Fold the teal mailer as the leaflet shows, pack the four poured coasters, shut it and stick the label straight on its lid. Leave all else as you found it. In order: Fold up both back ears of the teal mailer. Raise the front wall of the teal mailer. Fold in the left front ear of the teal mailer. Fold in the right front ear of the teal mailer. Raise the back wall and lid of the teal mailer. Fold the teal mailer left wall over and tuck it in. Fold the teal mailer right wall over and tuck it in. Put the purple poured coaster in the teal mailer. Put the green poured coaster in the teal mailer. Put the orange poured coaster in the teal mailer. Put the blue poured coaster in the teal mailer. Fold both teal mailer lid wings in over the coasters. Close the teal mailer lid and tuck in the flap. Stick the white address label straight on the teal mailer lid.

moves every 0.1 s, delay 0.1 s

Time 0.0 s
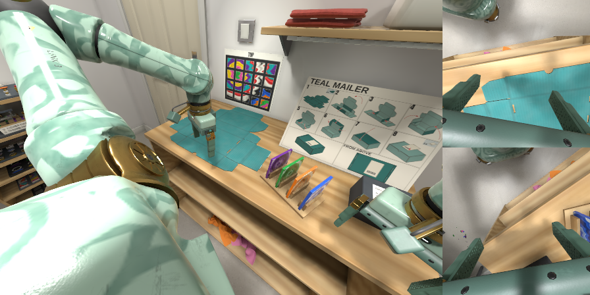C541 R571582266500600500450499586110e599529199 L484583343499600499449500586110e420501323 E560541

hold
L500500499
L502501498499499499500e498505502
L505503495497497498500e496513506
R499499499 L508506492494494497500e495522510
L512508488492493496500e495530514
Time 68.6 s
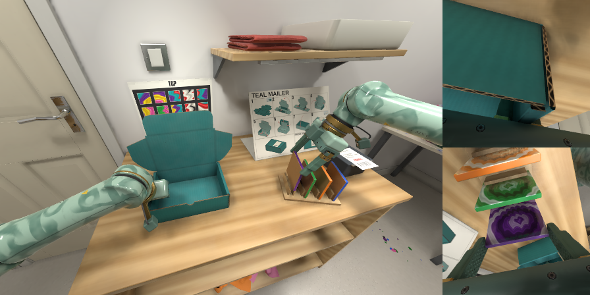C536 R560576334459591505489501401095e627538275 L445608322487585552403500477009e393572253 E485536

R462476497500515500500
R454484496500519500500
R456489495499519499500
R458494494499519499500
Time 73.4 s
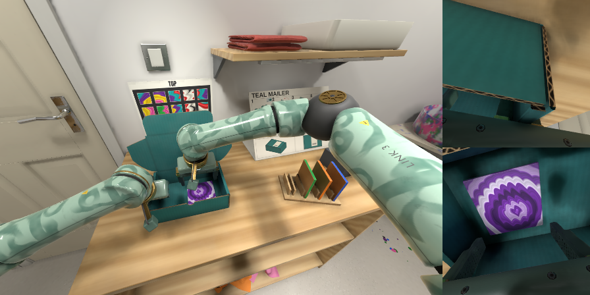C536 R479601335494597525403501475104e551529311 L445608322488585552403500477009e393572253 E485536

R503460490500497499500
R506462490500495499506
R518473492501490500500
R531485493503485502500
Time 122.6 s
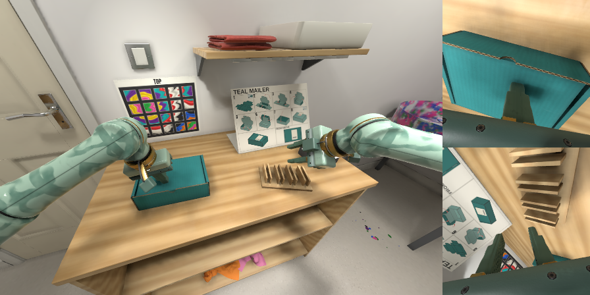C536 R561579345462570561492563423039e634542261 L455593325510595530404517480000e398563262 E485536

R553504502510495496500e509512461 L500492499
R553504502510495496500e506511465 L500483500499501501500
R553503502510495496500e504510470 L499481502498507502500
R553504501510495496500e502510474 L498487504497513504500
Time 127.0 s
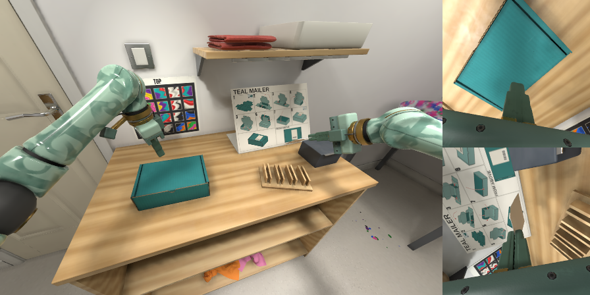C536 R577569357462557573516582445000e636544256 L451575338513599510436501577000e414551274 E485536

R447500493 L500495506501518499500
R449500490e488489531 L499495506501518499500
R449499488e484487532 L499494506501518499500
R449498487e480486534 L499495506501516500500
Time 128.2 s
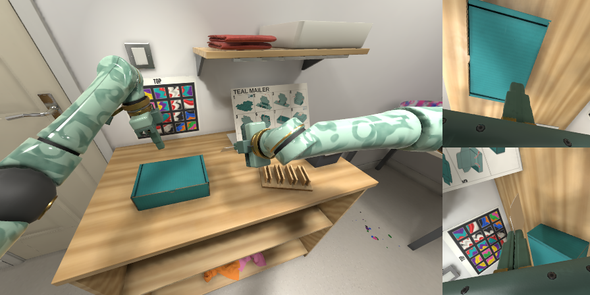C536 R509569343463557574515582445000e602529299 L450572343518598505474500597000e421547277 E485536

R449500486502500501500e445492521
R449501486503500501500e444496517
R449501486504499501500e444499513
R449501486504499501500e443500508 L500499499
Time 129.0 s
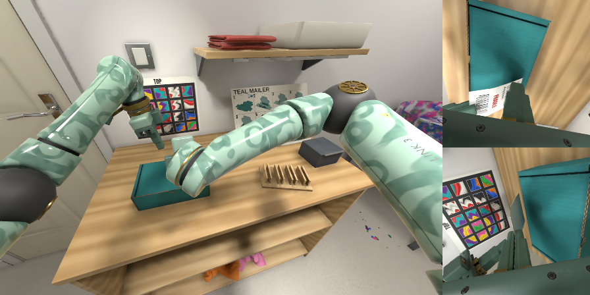C536 R466571332462550578513586451000e553525310 L450572343518598505474500597000e421548277 E485536

hold
hold
R500500500
hold
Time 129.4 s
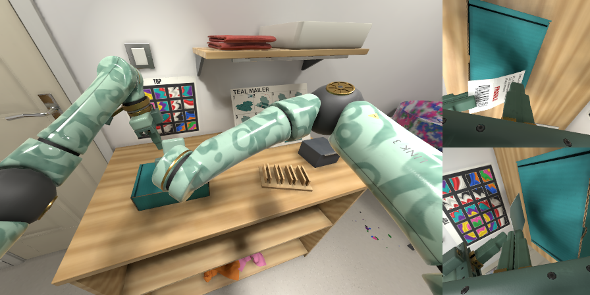C536 R463570331462549578513587452000e550526310 L450572343518598505474500597000e421548277 E485536

hold
L500498500
hold
hold
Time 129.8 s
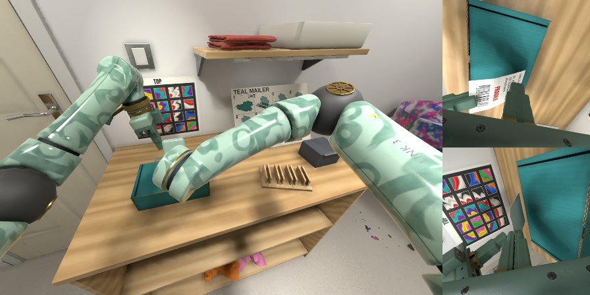C536 R463571331462549578513587452000e551526310 L450572343518598505474500597000e421547277 E485536

hold
R502520495 L507509501
R504540490500499501500 L514519503
R505540489 L518525505
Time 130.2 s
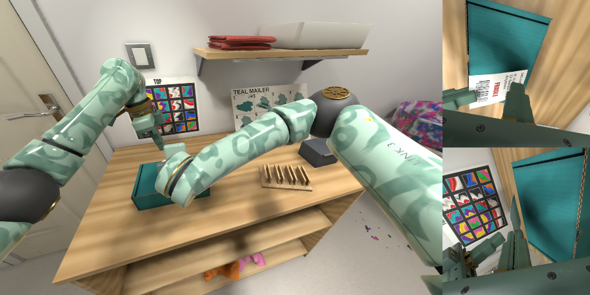C536 R464577330462549578513587452000e550528311 L452574343518598505474500597000e422548277 E485536

R504527490 L516524505
R502516491 L510528502
R500510494 L504533500
R500505498 L500528500
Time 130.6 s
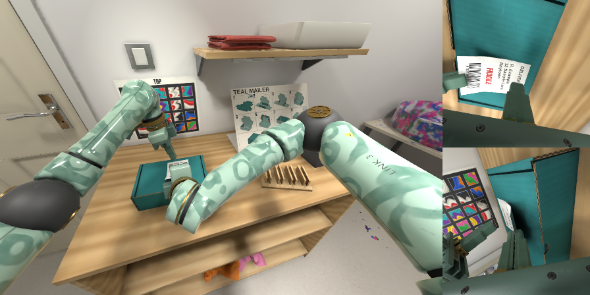C536 R465587326461549578513587452000e549537311 L458586345518598505474500597000e427555277 E485536

L499518500
L500508499
L500505499
hold
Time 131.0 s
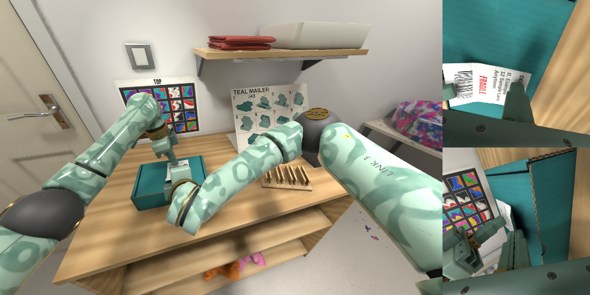C536 R465588326461549578513587452000e549538312 L457592346518598505474499597000e427560277 E485536

R500500499500500500512
hold
hold
hold
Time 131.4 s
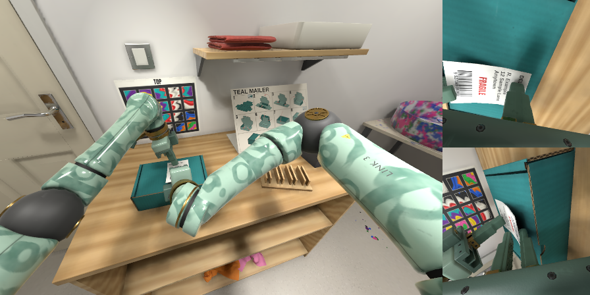C536 R465588326461549578513587452012e548538312 L457592346518598505474499597000e427560277 E485536

hold
hold
R501499498
R503497488e499495500
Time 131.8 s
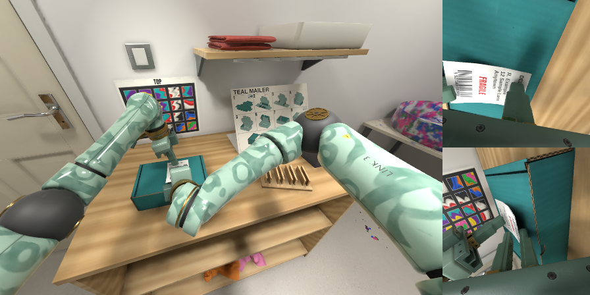C536 R465588326461549578513587452012e548538312 L457592346518598505474499597000e427560277 E485536

R508494477e497493499 L500503499
R520491475e506491500 L500491498
R532488481499500500500 L501479494500501500528
R541489493496500499500 L507477476
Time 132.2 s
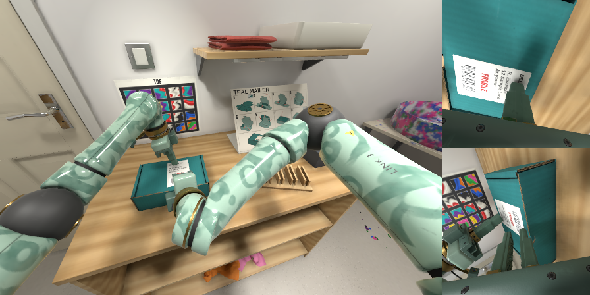C536 R471586317460549578513587452012e549535311 L458590345518598505474500597000e427559276 E485536

R544491503494501498500 L511487459500500500500
R545493509492501497500 L508502465
R546493511492501498518 L504513481
R547494512492501498500 L503520493
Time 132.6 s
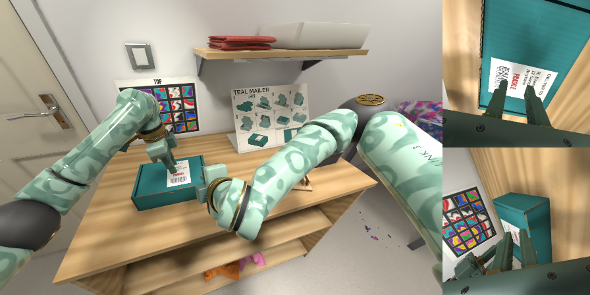C536 R490582319462557573515582444012e569531311 L461587332518598506474499597028e418562273 E485536

R546495512492500498500 L501522497498500499500
R545495511491500498500 L500514499
R545494512491500498500
R545495512492500497500
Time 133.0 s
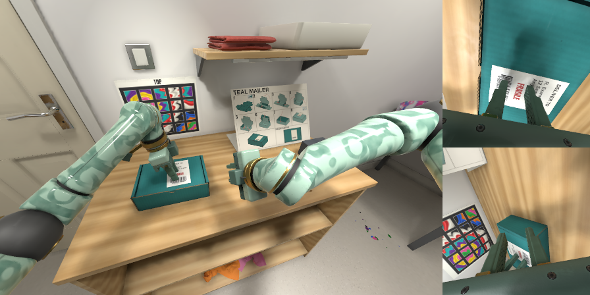C536 R509580324464567565517574434030e596530303 L461593332519598505474500597028e417567271 E485536

R542495512493500497500 L500505499500500501500
R526497507495501499500 L500505499505500502500
R509499503 L500505499508500502500
L500504500506500501500
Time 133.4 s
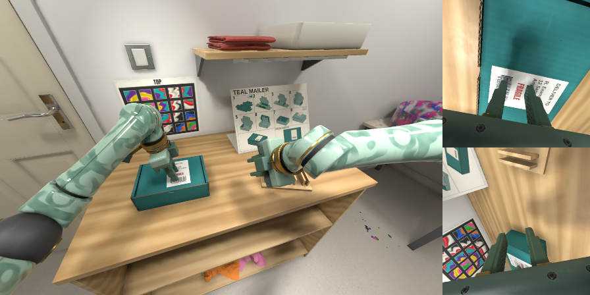C536 R523578328465573559518567428030e613531291 L461593332517598510474494596028e416568271 E485536

R500499501500500499500 L500505500
hold
L500503500e502505500
Re500497500 L500490500499500500500e501494503
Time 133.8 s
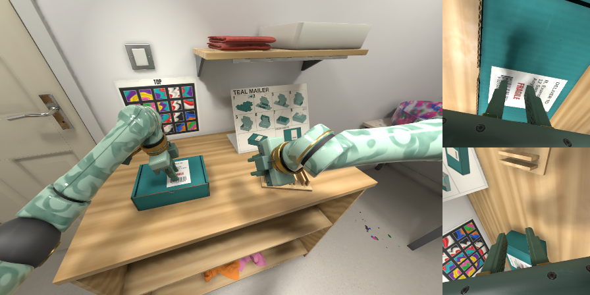C536 R523578328466573559519567428030e614531291 L461593332516598513474491596028e415570270 E485536

L497476499498500500512e496481506
L485471491498498501500e484476501
R500500498 L471479484497495502500
L464484481496494502500
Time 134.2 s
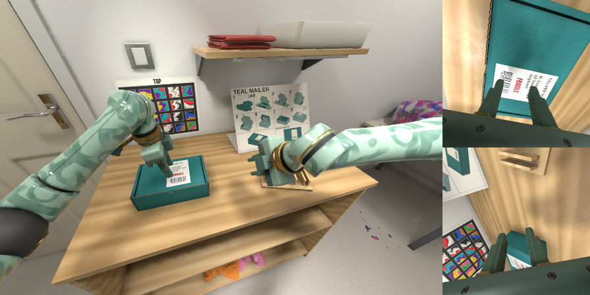C536 R523578328466573559519567428030e614530290 L457584329515598511472494596040e413564271 E485536

L462485480496494502500
L463484480496494502500
L463485480496494502500e468474482
L463485480495494502500e470475480
